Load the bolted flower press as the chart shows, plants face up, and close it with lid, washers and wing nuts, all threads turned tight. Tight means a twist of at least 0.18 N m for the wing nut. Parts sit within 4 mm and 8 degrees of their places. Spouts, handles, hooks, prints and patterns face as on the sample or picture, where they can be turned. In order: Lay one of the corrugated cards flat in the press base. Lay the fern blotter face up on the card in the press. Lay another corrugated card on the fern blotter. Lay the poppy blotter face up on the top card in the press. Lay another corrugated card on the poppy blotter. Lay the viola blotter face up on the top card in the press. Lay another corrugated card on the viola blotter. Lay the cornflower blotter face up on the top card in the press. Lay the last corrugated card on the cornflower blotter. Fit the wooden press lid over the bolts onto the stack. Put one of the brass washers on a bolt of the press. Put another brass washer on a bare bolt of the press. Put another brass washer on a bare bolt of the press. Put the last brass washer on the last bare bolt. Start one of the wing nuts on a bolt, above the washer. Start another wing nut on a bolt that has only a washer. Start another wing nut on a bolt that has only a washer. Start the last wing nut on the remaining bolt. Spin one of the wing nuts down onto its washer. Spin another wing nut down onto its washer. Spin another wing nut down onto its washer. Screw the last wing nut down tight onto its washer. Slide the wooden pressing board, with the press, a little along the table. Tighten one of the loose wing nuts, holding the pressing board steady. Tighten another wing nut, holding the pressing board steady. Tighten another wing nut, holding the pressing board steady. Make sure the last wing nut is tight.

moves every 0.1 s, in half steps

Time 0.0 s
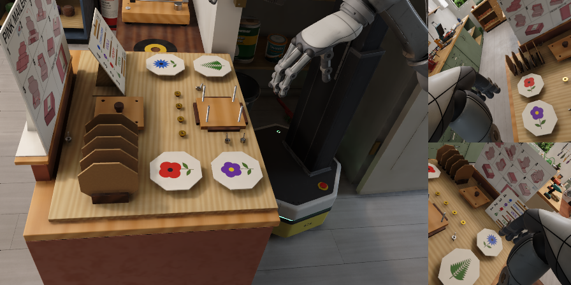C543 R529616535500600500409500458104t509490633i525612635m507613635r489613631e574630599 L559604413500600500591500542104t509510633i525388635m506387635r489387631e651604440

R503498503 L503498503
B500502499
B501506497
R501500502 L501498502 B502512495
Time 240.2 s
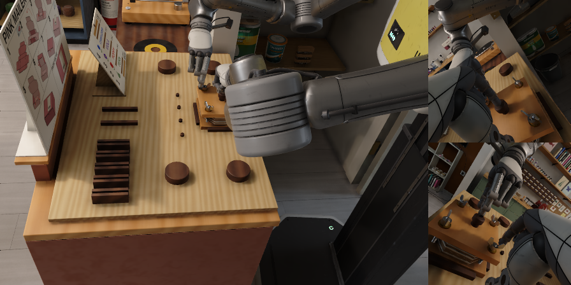C543 R511662488499594466497466406036t513517634i516591636m507547581r489543571e594628546 L530656461495598518523519405033t513483635i516415635m507453580r489456571e530576348

R501496520i499495500 Li500503501
R511496517i499494500
R519496513i500493499
R524496506i501493499 Li500503500
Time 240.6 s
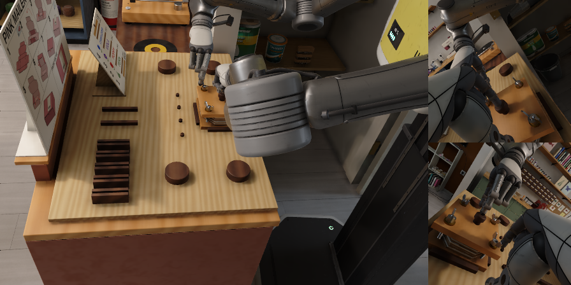C543 R513661492498594466496466406035t513517634i514589635m507547581r489543571e596627548 L530656461496598519523519405033t513483635i516415636m507453580r489456571e530576348

R527498498i502493499
R528498490i502494500
R527498483e516512494
R521500478
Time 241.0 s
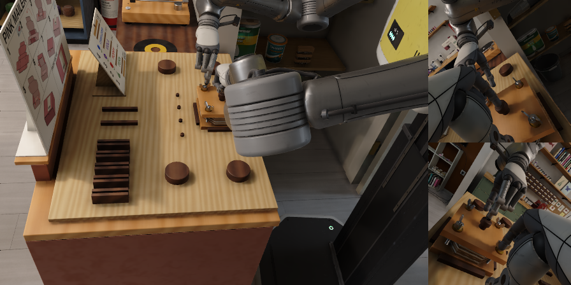C543 R517661492498594466496466406032t513517634i515583635m507547581r489543571e601628549 L530656462496598519523519405033t513483635i516416635m507453580r489456571e530576348

R515500474i502500501
R505500475i501503501
R495502478i501505501
R486502483i500507500
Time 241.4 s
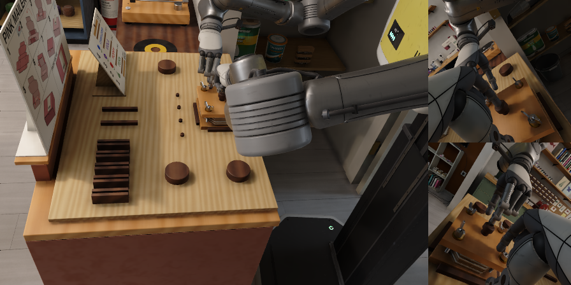C543 R518661487498594466496466406030t513517634i518578635m507547581r489543571e601630547 L530656462495598519523519405033t513483635i516416635m507453580r489456571e530576348

R481502490i499508500
R479500497i499507500
R477500504i499506500
R478500511i498505500
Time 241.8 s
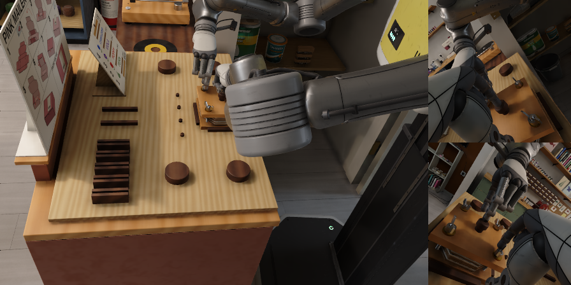C543 R514662486499594466497466406033t513517634i518585635m507547581r489543571e596630545 L530656462495598519523519405033t513483635i516415635m507453580r489456571e530576348

R480498517
R485498520 Li501503500
R491498518i499498500
R499498514i499496500
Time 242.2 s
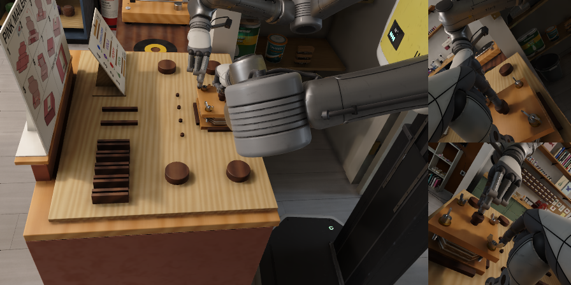C543 R511662489499594466497466406036t513517634i516591635m507547581r489543571e594628546 L530656461495598519523519405033t513483635i516415635m507453580r489456571e530576348

R503498513i499494500
R505498509i500493500 Li500503500
Ri501493500
Ri501493500
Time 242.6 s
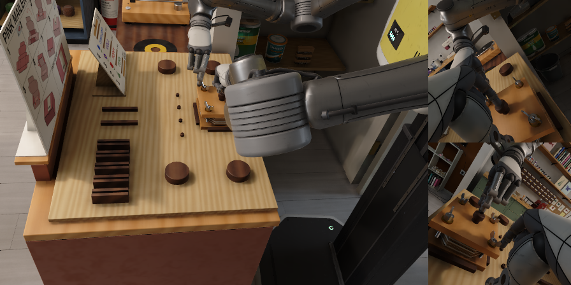C543 R511662491498594466496466406034t513517634i515587635m507547581r489543571e594628547 L530656462495598519523519405033t513483635i517415635m507453580r489456571e530576348

R502498499
Ri501494500
hold
hold
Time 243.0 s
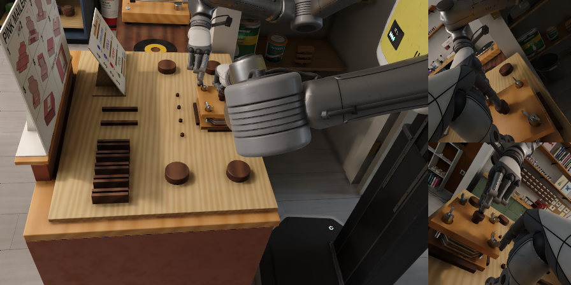C543 R511662491498594466496466406033t513517634i515584636m507547581r489543571e594628547 L530656462495598519523519405033t513483635i516415635m507453580r489456571e530576348

Ri501496500
hold
Ri501497500
Li500504500
